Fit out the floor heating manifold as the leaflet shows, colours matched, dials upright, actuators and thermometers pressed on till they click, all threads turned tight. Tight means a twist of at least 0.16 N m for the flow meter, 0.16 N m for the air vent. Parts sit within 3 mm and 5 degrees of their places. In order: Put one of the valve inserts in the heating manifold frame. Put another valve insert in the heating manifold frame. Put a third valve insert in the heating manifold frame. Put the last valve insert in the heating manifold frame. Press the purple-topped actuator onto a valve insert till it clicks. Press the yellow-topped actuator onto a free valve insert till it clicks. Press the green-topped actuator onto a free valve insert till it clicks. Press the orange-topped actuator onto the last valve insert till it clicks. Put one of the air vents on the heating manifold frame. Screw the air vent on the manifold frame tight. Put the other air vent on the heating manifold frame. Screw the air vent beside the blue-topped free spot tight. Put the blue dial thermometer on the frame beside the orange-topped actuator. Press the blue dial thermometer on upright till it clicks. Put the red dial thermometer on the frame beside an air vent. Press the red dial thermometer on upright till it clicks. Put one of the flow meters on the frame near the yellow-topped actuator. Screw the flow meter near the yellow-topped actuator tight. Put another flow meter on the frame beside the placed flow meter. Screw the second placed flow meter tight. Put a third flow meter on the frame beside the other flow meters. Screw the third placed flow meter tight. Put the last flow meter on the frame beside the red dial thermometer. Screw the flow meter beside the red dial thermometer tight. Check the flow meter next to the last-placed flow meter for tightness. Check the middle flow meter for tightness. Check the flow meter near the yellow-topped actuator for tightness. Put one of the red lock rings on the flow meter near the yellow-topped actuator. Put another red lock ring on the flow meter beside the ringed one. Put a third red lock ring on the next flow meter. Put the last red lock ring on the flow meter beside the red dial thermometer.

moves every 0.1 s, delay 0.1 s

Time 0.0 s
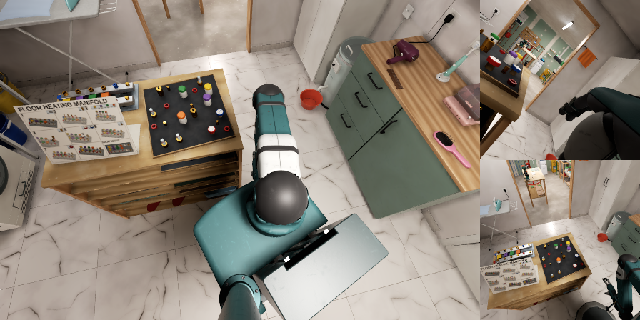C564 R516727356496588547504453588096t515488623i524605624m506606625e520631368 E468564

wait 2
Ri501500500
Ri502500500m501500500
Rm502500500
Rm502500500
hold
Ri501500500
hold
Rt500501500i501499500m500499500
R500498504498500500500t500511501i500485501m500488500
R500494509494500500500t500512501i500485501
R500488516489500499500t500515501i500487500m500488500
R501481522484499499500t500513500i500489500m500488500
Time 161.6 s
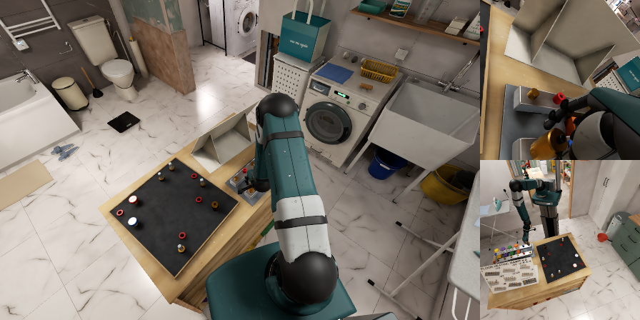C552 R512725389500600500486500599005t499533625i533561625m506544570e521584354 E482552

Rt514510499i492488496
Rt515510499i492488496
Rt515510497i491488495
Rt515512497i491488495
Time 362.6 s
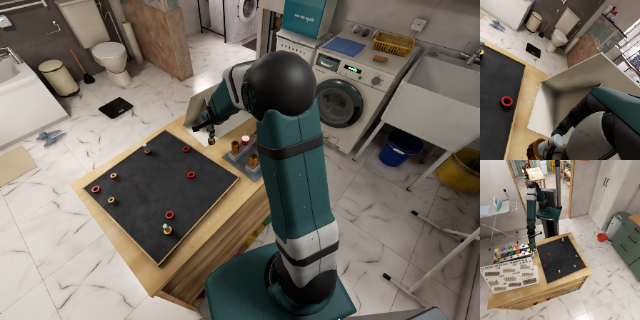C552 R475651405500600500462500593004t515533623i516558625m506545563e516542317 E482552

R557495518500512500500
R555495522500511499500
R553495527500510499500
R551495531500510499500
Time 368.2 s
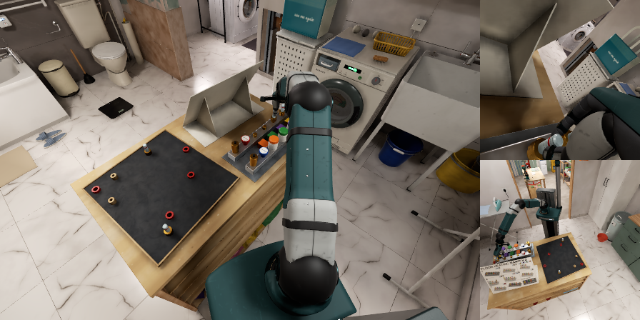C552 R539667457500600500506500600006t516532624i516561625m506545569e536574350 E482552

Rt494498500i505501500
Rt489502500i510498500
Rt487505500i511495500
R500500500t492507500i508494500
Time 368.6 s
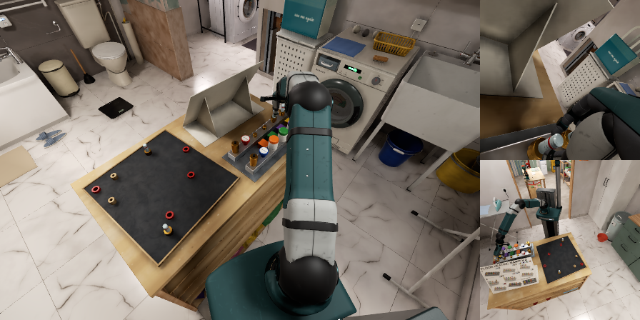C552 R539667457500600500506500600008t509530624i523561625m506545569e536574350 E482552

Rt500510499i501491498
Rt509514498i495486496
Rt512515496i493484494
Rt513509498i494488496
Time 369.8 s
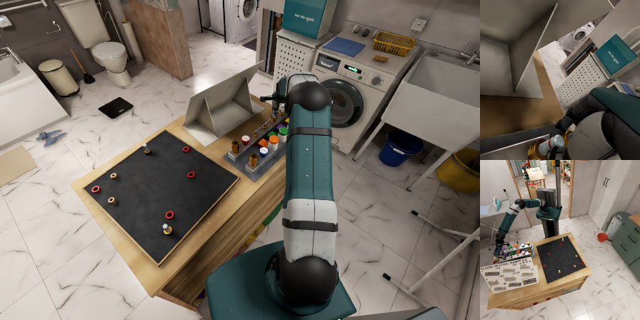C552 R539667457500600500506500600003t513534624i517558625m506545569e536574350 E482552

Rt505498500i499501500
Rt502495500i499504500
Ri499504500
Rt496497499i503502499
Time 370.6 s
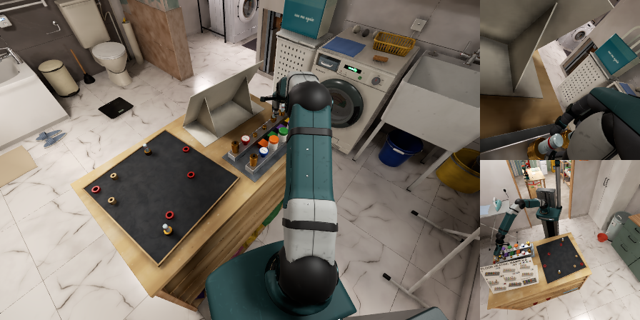C552 R539667457500600500506500600007t507531624i525561625m506545569e536574350 E482552

Rt506512498i496488497
Rt512515497i493484495
Rt513510499i494488496
Rt513509498
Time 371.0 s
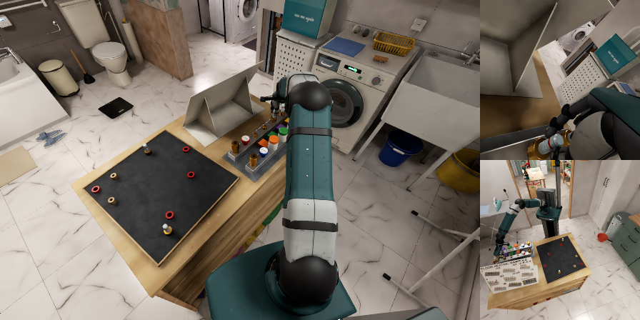C552 R539667457500600500506500600000t507538623i526554625m506545569e536574350 E482552

Rt513510497i495488495
Rt512511496i495487494
Rt512512495i495487493
Rt512514494
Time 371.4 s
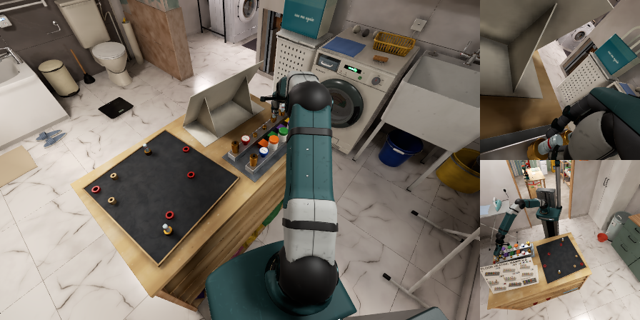C552 R539667457500600500506500600000t509536624i522556625m506545569e536574350 E482552

Rt512515494i497485493
hold
hold
Rt506499500i497501500
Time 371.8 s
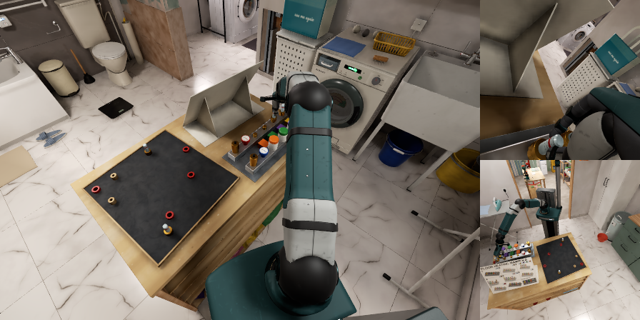C552 R539667457500600500506500600002t512534624i519558625m506545569e536574350 E482552

Rt505496500i497503500
Rt503495500i497505500
Rt499496499i501503499
Rt493499500i506501500
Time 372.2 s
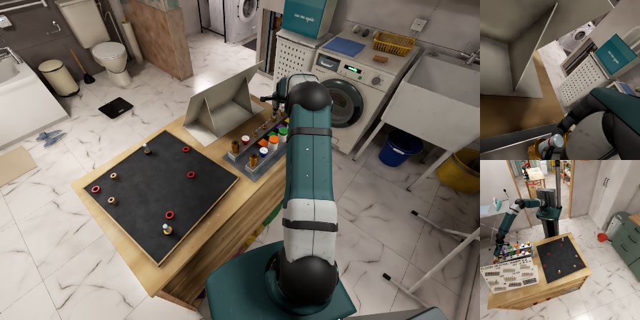C552 R539667457500600500506500600009t517529624i516563625m506545569e536574350 E482552

Rt488503500i511497500
Rt487506500i511494500
Rt493507500i506493499
Rt502510499i499490498
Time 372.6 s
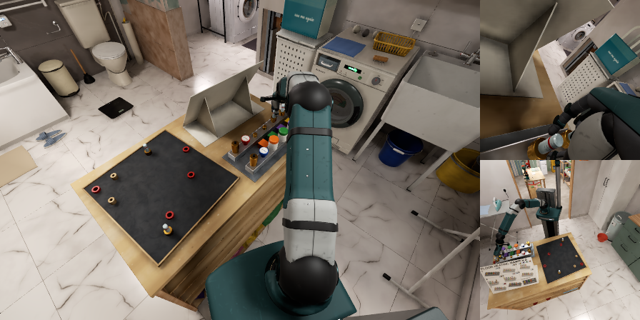C552 R539667457500600500506500600004t504532624i527559625m506545569e536574350 E482552

Rt510514497i494486495
Rt512515496i493484494
Rt513509498i495489496
hold
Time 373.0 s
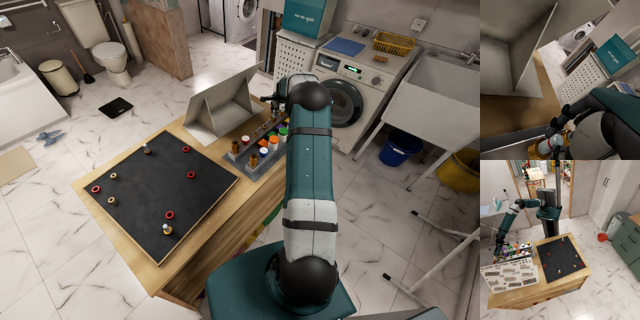C552 R539667457500600500506500600000t506538623i525554625m506545569e536574350 E482552

Rt513510497i495488495
Rt513512496i495487494
Rt512513495i495486493
Rt512515494
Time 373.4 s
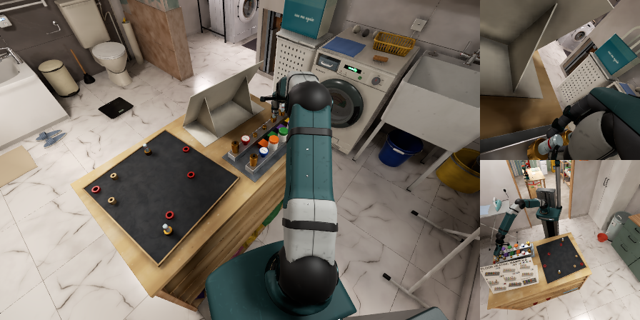C552 R539667457500600500506500600001t510535624i521557625m506545569e536574350 E482552

hold
Ri499484493
Rt509517493
Rt504497500i497502500
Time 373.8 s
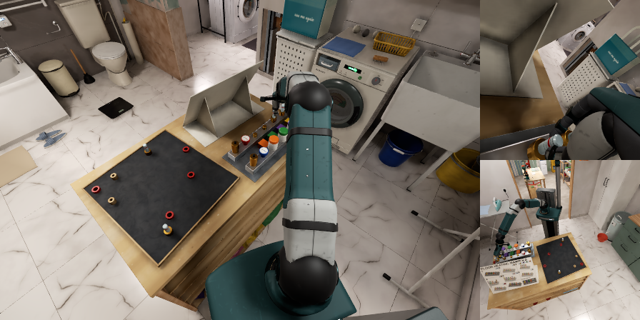C552 R539667457500600500506500600003t513534624i517558625m506545569e536574350 E482552

Rt504495500i499504500
Rt502495500i500504500
Rt496497500i504502500
Rt490501500i509499500
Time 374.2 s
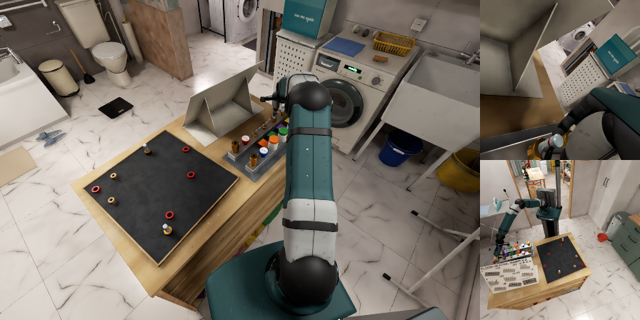C552 R539667457500600500506500600009t517529624i517562625m506545569e536574350 E482552

Rt487504500i512496500
R500500500t490506499i509494499
Rt498509499i502491498
Rt507513498i495487496
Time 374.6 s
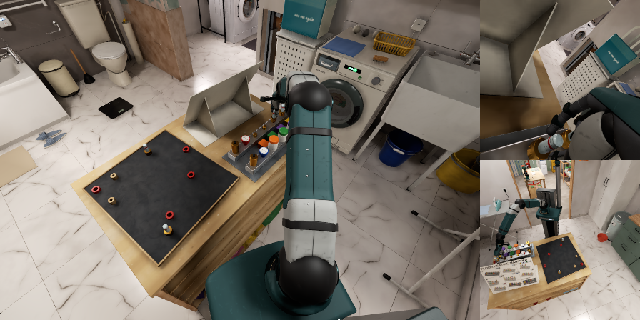C552 R539667457500600500506500600001t504534623i528557625m506545569e536574350 E482552

Rt512516497i493484495
Rt513509498i494488496
hold
Rt513510497
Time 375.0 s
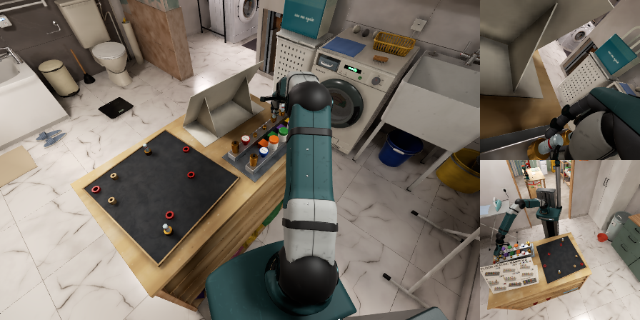C552 R539667457500600500506500600000t507537624i525555625m506545569e536574350 E482552

Rt512512496i495488494
Rt512513495i495487493
Rt512514494i496486493
Rt511516493
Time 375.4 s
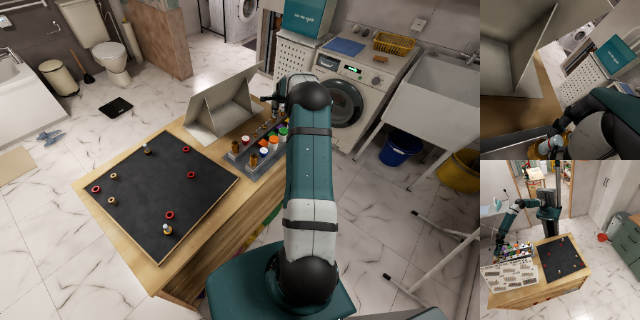C552 R539667457500600500506500600002t511534624i520558625m506545569e536574350 E482552

Ri500484494
hold
Rt503499500i497501500
Rt502495500i498503500
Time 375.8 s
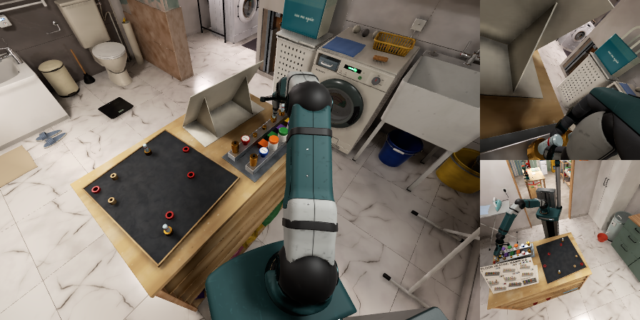C552 R539667457500600500506500600003t515534623i517559625m506545569e536574350 E482552

Rt502495500i499504499
Rt498496500i502503499
Rt492499500i507500500
Rt488503500i511497500
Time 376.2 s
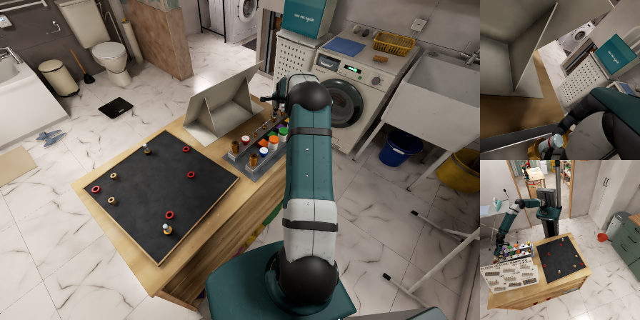C552 R539667457500600500506500600010t514529624i518563625m506545569e536574350 E482552

R500500500t488506500i511494500
Rt495508500i505493499
Rt504512499i498489498
Rt511515497i493485495
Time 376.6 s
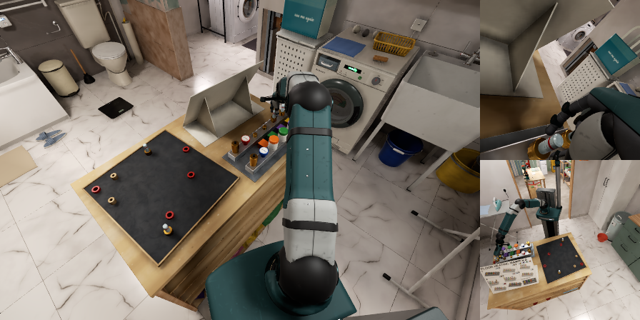C552 R539667457500600500506500600000t505537624i527555624m506545569e536574350 E482552

Rt514510498
hold
Rt512510497i495488495
Rt512511496
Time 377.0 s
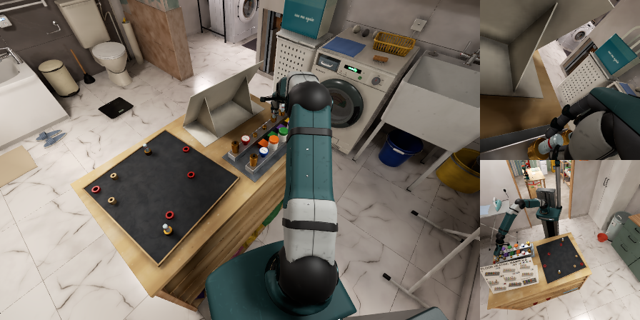C552 R539667457500600500506500600000t508537624i525555625m506545569e536574350 E482552

Rt512512495i495487494
Rt512514494
Ri496485493
hold
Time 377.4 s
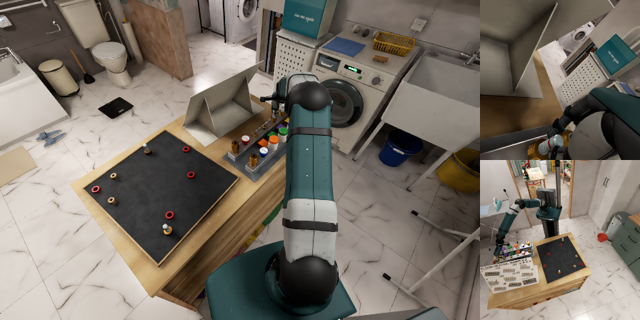C552 R539667457500600500506500600001t510535623i521557625m506545569e536574350 E482552

Rt511516494
Rt505499500i497501500
Rt504497500i498503500
Rt502495500i498505500
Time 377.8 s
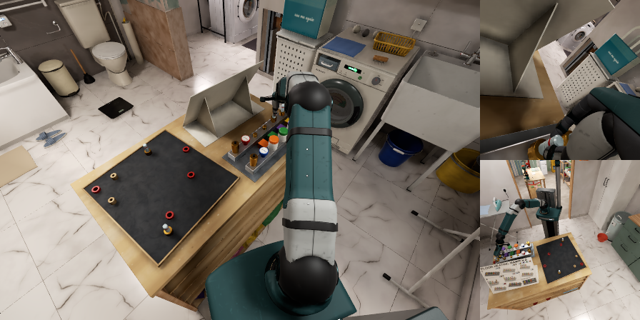C552 R539667457500600500506500600005t517532624i516560626m506545569e536574350 E482552

Rt499496499i500503499
R501500500t494498499i505501499
Rt489502500i510498500
Rt487505500i512495500
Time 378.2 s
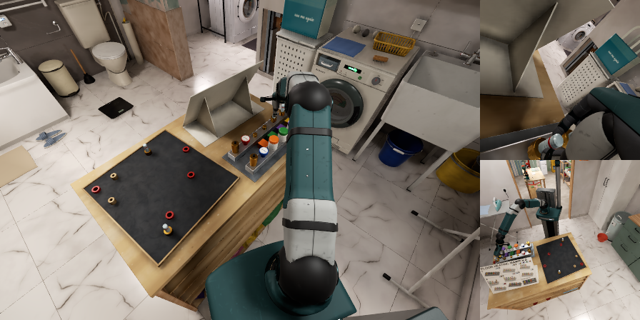C552 R539667457500600500506500600010t514529623i518563625m506545569e536574350 E482552

Rt492507500i508494500
Rt500510499i501491498
Rt509514498i495486496
Rt512515497i493484494
